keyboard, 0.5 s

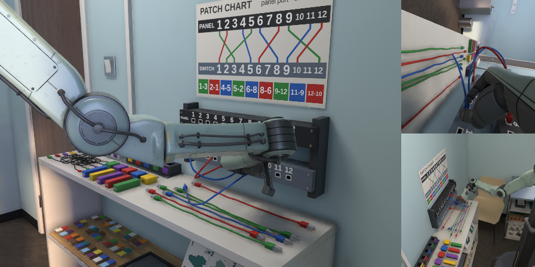R 129 290 891, 40 54 74, -88 0 47, 4, tips 20 39 148, 21 72 150, 8 52 89, -13 48 80. Base. Camera 411, 0 20 98, 100 0 0

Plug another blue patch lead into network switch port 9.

> x4 thumb 1 8 -2 index 2 -11 -2 ring 0 0 -1
